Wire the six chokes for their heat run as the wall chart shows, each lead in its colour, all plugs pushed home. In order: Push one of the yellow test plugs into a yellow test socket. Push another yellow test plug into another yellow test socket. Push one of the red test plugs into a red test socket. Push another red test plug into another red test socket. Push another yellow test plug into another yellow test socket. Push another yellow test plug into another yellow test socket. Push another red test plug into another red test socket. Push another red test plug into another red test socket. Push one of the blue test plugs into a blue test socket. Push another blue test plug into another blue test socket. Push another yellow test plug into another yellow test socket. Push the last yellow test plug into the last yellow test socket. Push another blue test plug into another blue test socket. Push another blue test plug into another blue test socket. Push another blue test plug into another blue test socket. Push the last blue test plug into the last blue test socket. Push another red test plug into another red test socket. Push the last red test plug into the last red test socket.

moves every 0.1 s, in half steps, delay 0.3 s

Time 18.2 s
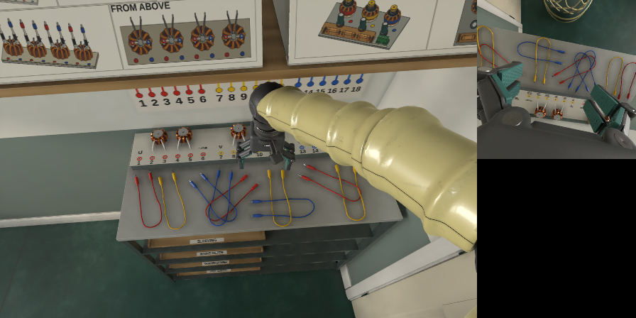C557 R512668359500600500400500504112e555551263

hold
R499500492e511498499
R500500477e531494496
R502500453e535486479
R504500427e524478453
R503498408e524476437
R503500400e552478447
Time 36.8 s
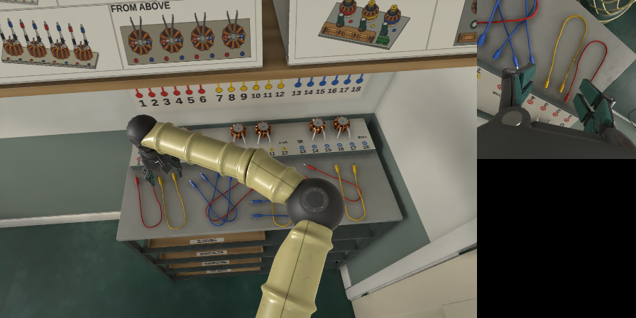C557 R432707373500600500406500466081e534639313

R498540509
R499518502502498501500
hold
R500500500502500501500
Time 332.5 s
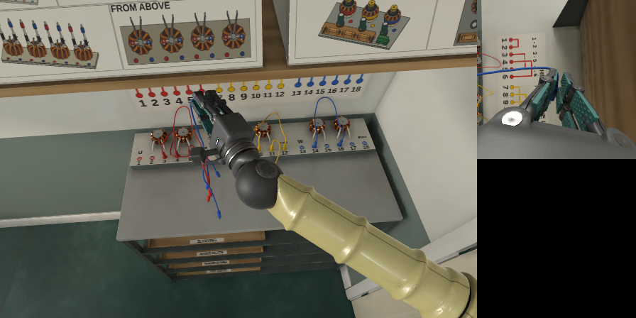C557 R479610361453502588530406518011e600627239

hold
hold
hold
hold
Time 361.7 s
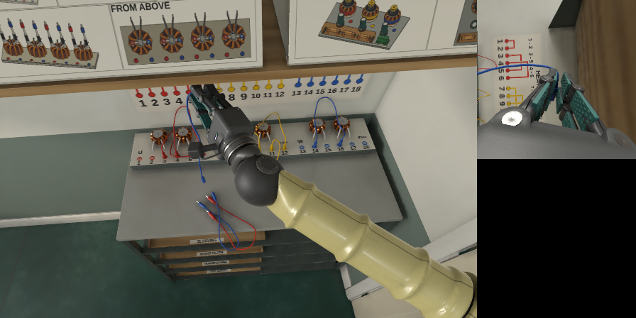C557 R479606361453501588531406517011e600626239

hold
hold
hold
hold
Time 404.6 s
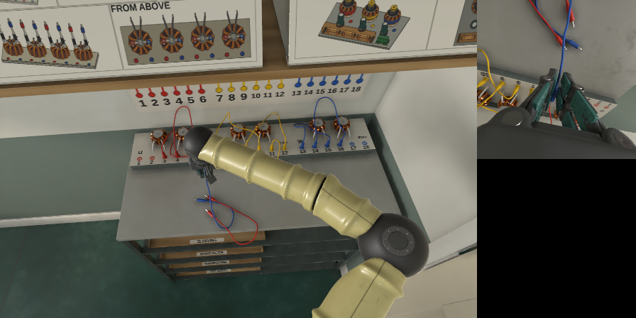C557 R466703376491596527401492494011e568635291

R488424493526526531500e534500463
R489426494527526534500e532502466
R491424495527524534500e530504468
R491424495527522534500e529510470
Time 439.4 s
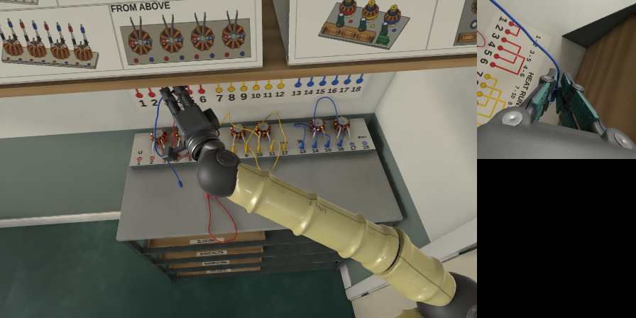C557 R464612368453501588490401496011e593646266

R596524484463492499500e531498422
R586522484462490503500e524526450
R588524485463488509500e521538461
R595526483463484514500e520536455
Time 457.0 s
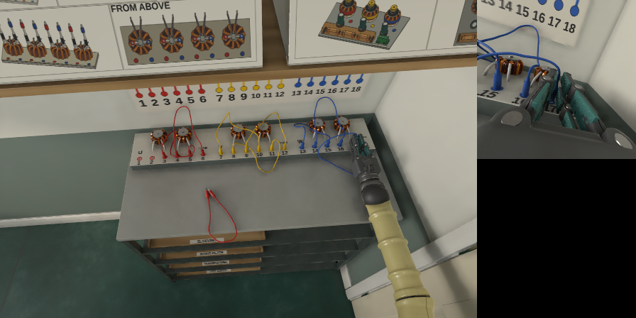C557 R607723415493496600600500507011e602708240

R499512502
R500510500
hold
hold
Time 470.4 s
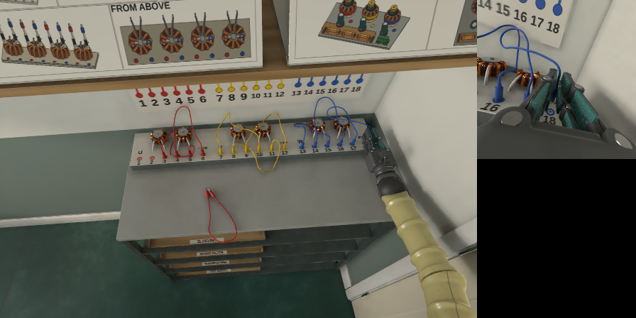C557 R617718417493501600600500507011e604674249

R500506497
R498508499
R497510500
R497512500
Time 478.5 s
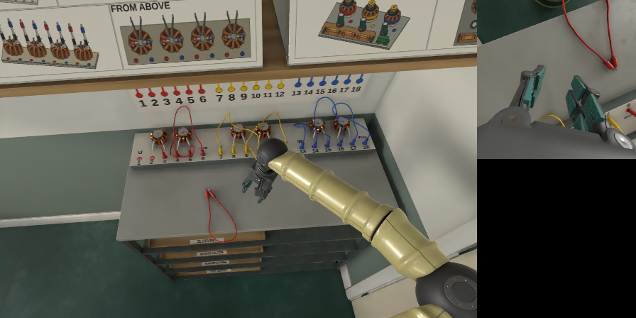C557 R506722364482598500415485551050e588637270

R438506494504448488500
R432504492503448490500
R421508491502450491500
R408512491502456494500
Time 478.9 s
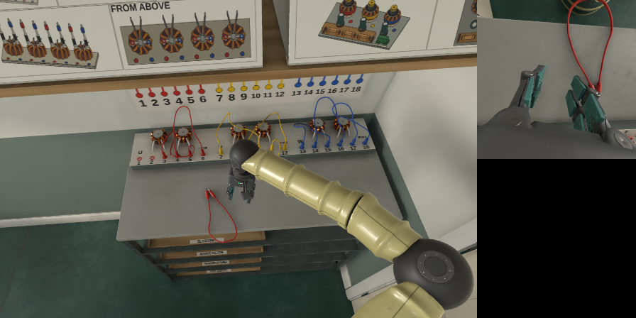C557 R494723362493600499401494514050e579634279

R408516491501468496500
R418520491501484498500
R447522493500494500500
R478518495
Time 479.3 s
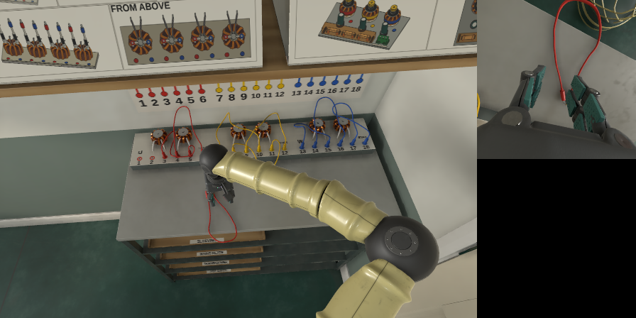C557 R478724360499600499402499482050e568632290

R496510499
hold
hold
R497514490502506501473
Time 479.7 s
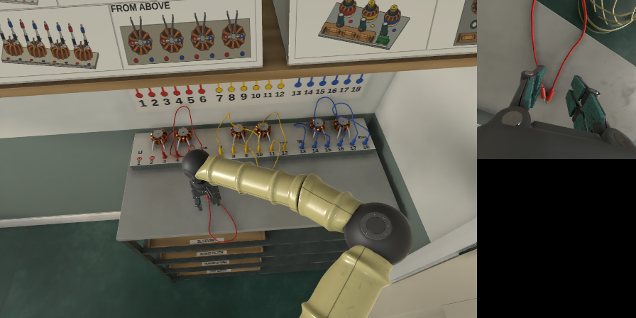C557 R466729359501600499403500474050e560633296

R498528483502512501500
R498532486502510501500
R499524494
R498512499
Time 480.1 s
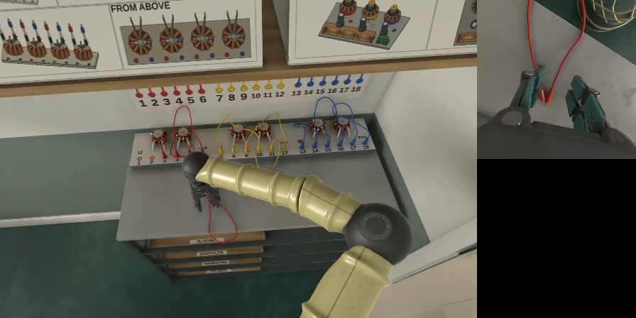C557 R466730358500600500403500476049e561633296

R499504502
R496500512
R494500523
R494500531
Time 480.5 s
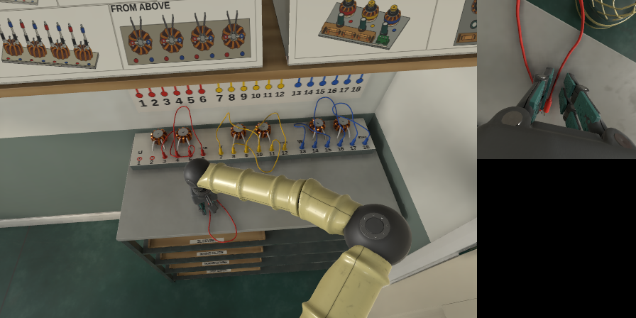C557 R466735356500600500402500480023e561636297

R494500531
R492498529
R493498528
R496500518
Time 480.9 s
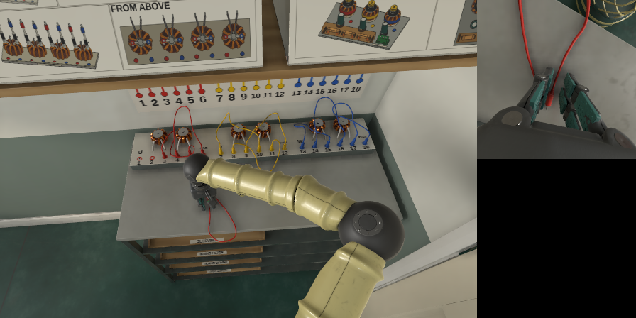C557 R465736361499600500402499480023e559636299

hold
R502500494
R503504487
R500508490
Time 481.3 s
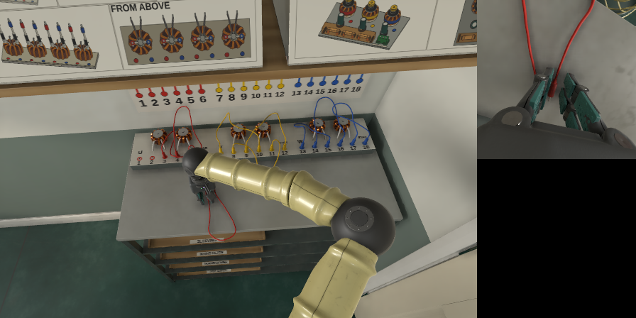C557 R464736366500600500402499480023e556637301

R500508497
R500506500
hold
hold
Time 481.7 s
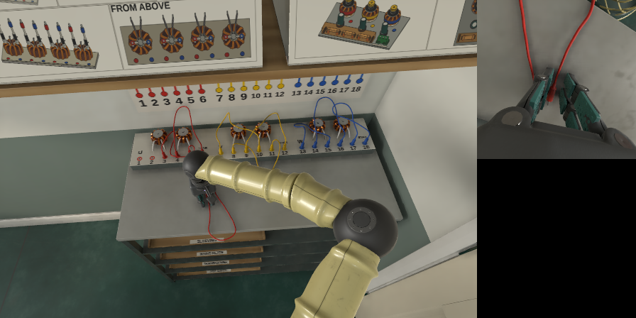C557 R464737364499600500402500480023e557637300

R500504500500500500490
R500504500500500500490
R500504500500500500488
hold
hold
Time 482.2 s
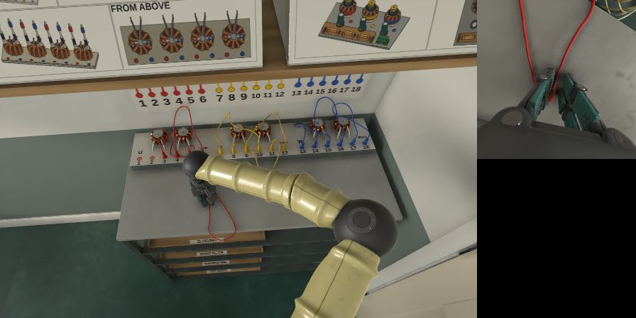C557 R464737364499600500402500480013e557637300

hold
R499494502500500500496
R499474502
R502444501502504501500
R507414498506510502500
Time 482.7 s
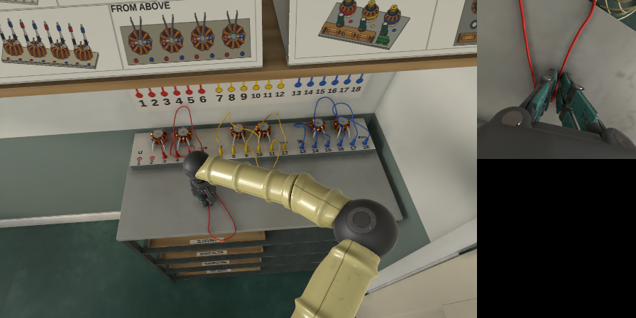C557 R464737364499600500402500480011e557637300

R511402496512520507500
R515406497521530512500
R517418498526538515500
R517426498526540518500
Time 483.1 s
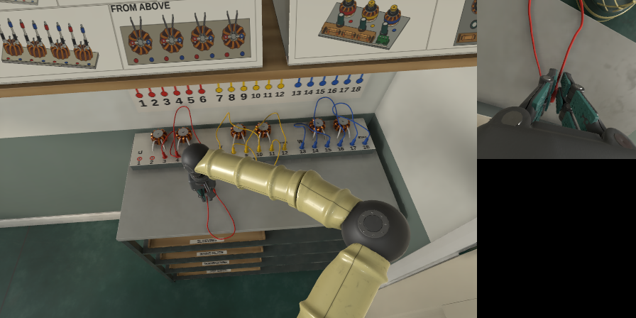C557 R465723364498600504401499485011e559632297

R515428497525540523500
R515428497526540525500
R512426497525538527500e552492437
R511424496525536530500
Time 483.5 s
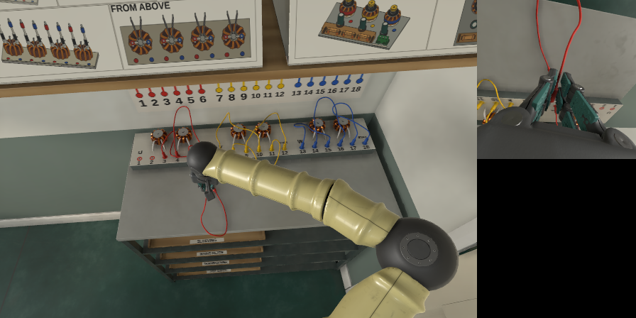C557 R468707364491597522401489508011e569623285

R510426497524536531500
R510424497523534536500
R507424495521532537500
R507420495522530540500
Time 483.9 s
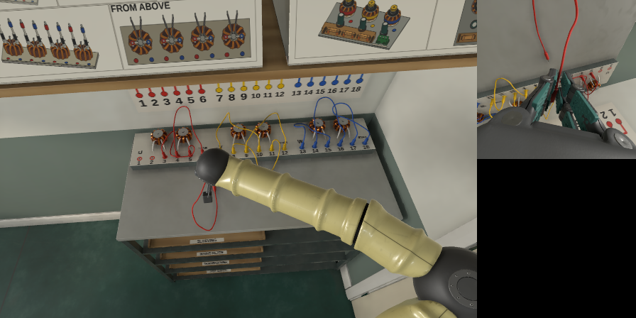C557 R472689363480587546414462534011e579620272

R505420497521526542500e541526451
R504420495519524543500e538530456
R502420497518522545500e534530460
R499418494518518545500e531532464
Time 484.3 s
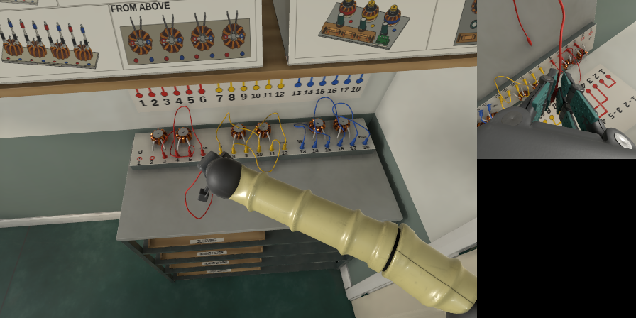C557 R473672362470571564439434544011e588620260

R499414494518514548500
R498412493517512549500
R499412494515508542500
R497412495511504531500
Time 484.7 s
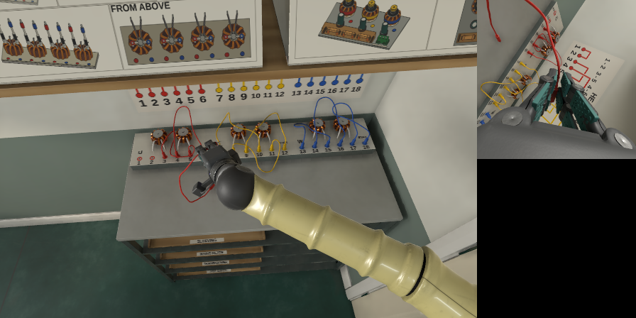C557 R474654361461550577471413541011e595626251

R497424495507502521500e505502491
R497448495503502510500
R498472499
hold
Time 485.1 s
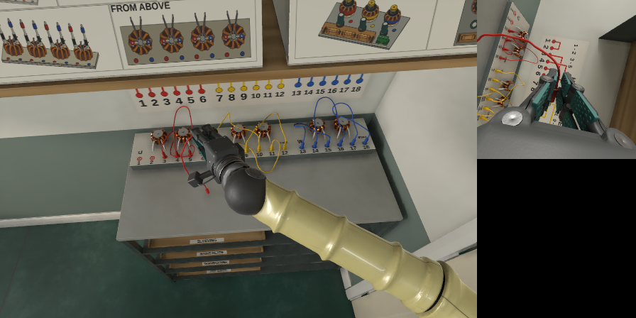C557 R474635360454531583499406534011e599630246

hold
R500500500
hold
hold
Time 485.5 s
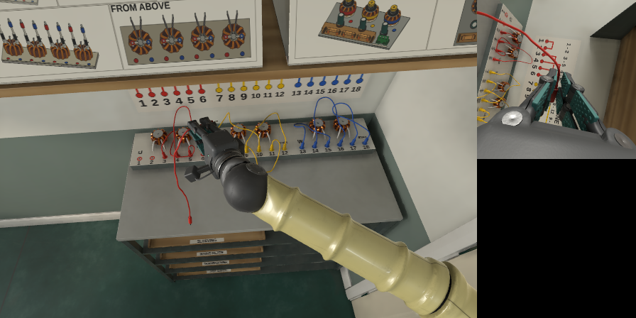C557 R474630359454529584501406533011e599629245

hold
hold
hold
hold
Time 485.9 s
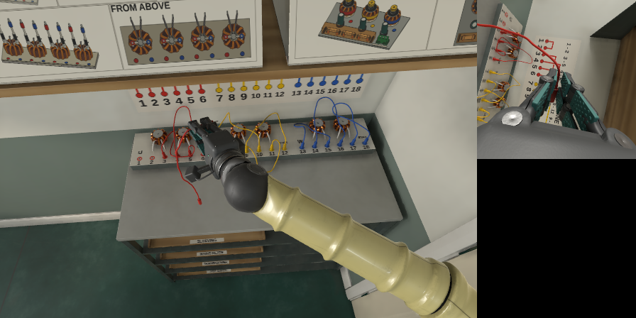C557 R474630359454529584501406533011e599629245

hold
hold
hold
hold
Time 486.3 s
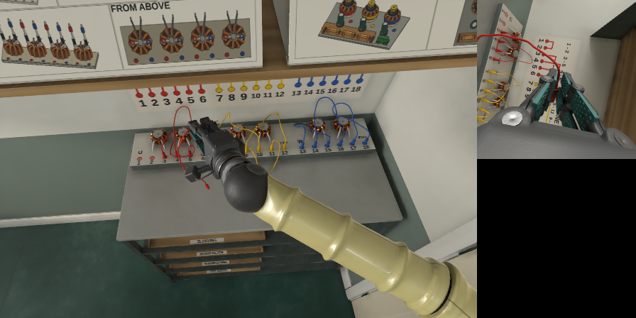C557 R474630359454529584501406533011e599629245

hold
hold
hold
hold
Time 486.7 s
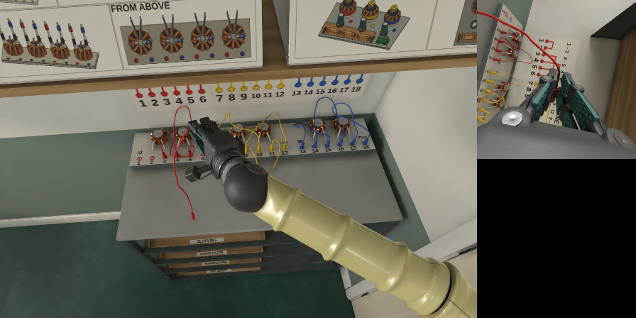C557 R474630359454529584501406533011e599629245

hold
hold
hold
hold
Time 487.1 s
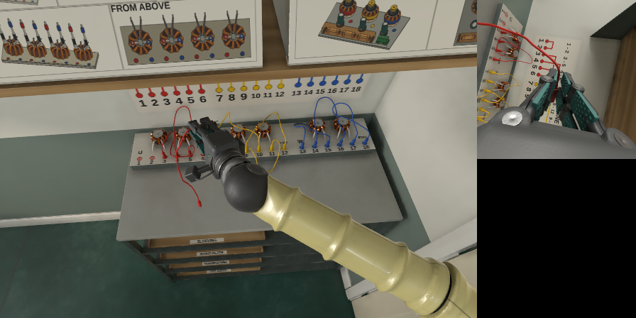C557 R474630359454529584501406533011e599629245

hold
hold
hold
hold
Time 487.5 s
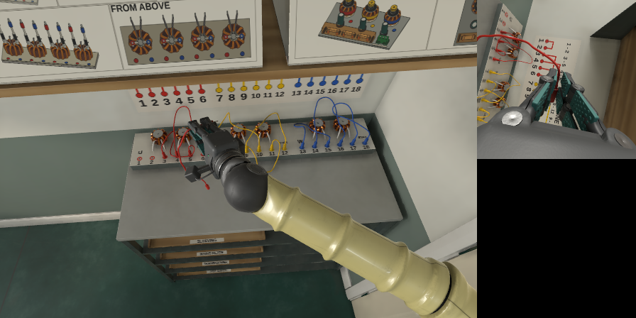C557 R474630359454529584501406533011e599629245

hold
hold
hold
hold
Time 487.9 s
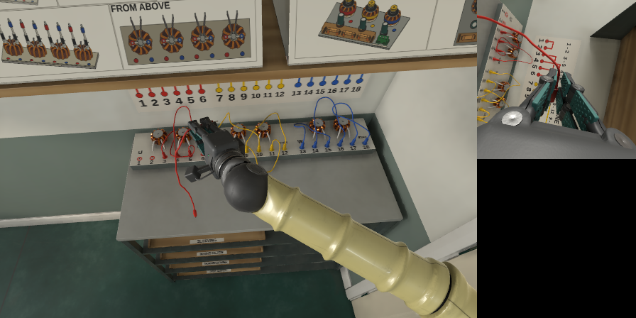C557 R474630359454529584501406533011e599629245

hold
hold
hold
hold
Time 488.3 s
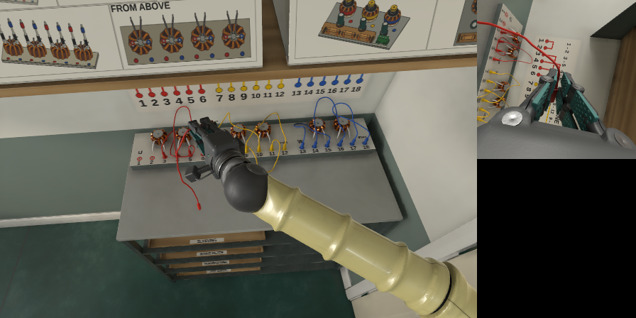C557 R474630359454529584501406533011e599629245

hold
hold
hold
hold
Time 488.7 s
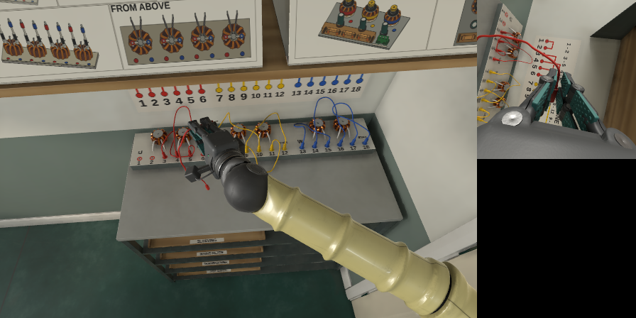C557 R474630359454529584501406533011e599629245

hold
hold
hold
hold
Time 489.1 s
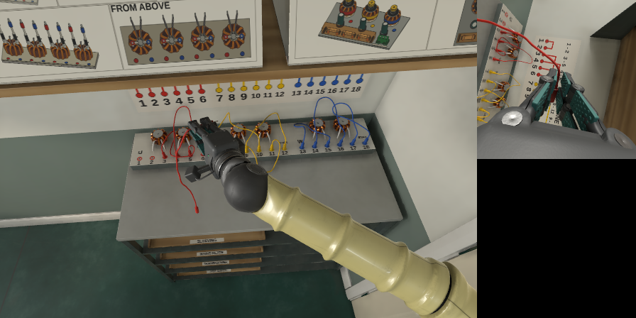C557 R474630359454529584501406533011e599629245

hold
hold
hold
hold
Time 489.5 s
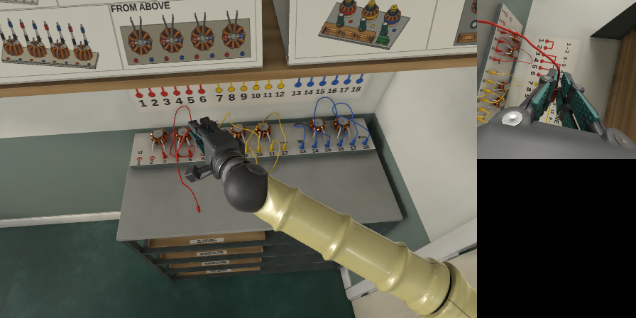C557 R474630359454529584501406533011e599629245

hold
hold
hold
hold
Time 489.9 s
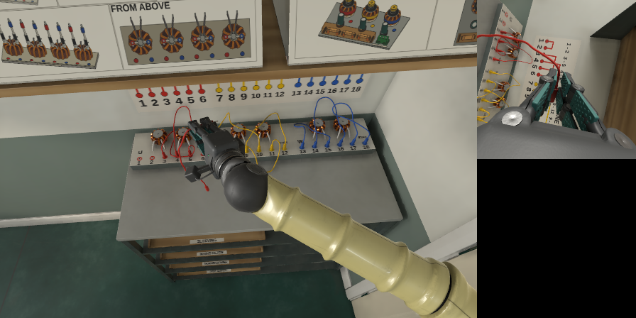C557 R474630359454529584501406533011e599629245

hold
hold
hold
hold
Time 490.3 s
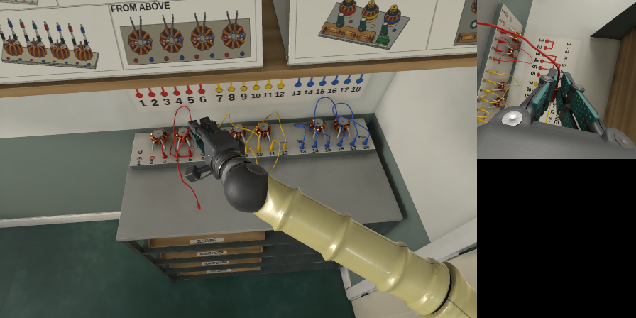C557 R474630359454529584501406533011e599629245

hold
hold
hold
hold
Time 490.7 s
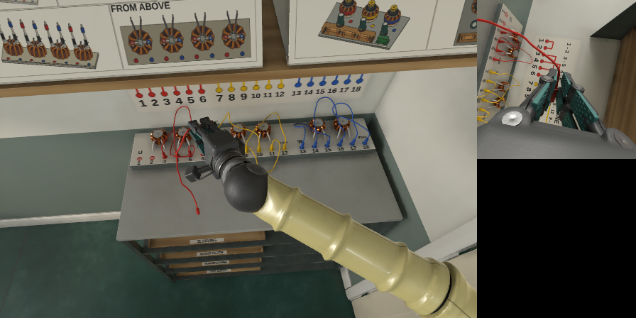C557 R474630359454529584501406533011e599629245

hold
hold
hold
hold
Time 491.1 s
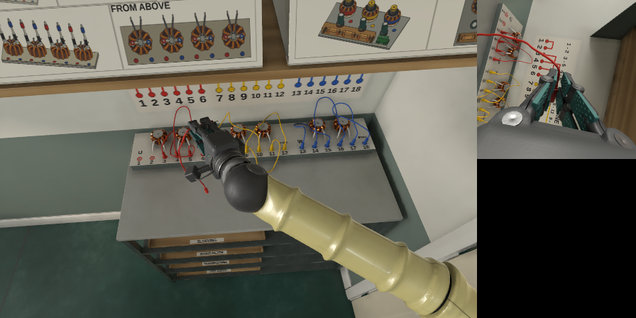C557 R474630359454529584501406533011e599629245

hold
hold
hold
hold
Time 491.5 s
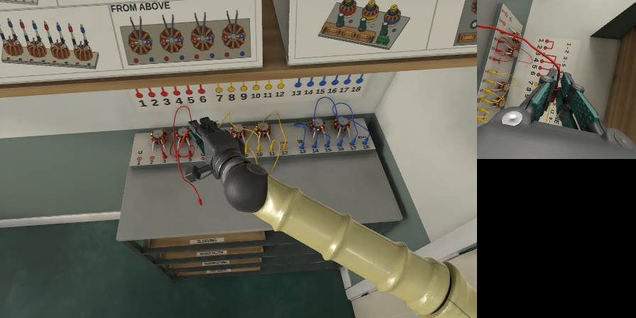C557 R474630359454529584501406533011e599629245

hold
hold
hold
hold
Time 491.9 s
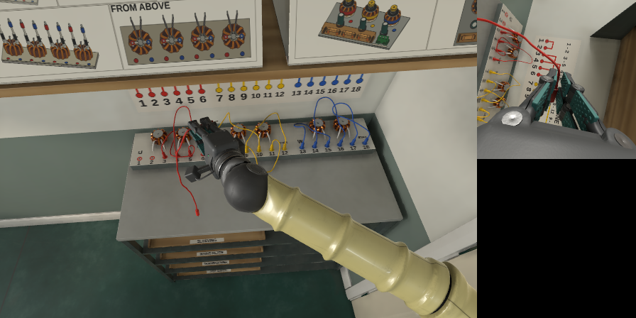C557 R474630359454529584501406533011e599629245

hold
hold
hold
hold
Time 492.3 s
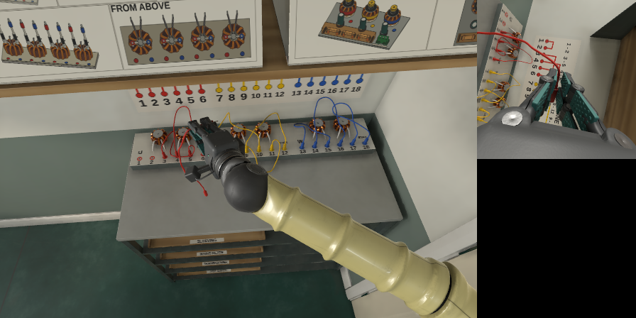C557 R474630359454529584501406533011e599629245

hold
hold
hold
hold
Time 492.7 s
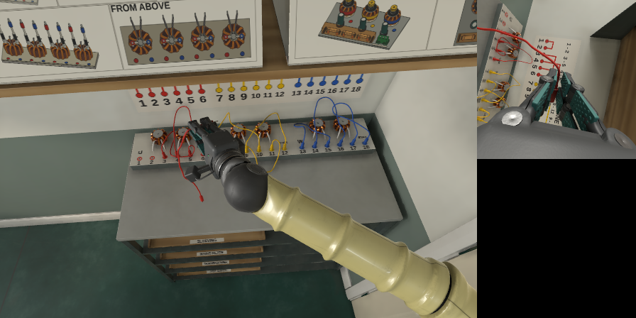C557 R474630359454529584501406533011e599629245

hold
hold
hold
hold
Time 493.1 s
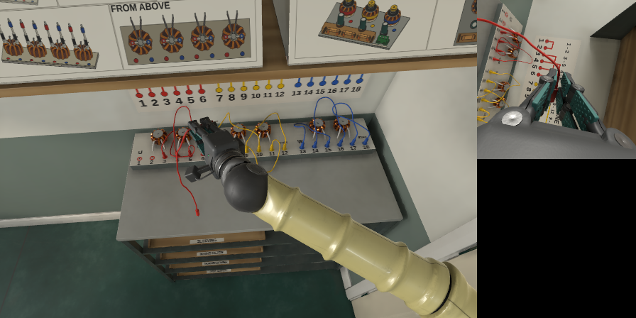C557 R474630359454529584501406533011e599629245

hold
hold
hold
hold
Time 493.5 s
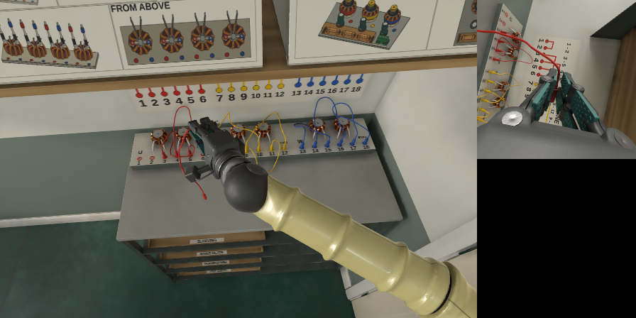C557 R474630359454529584501406533011e599629245

hold
hold
hold
hold
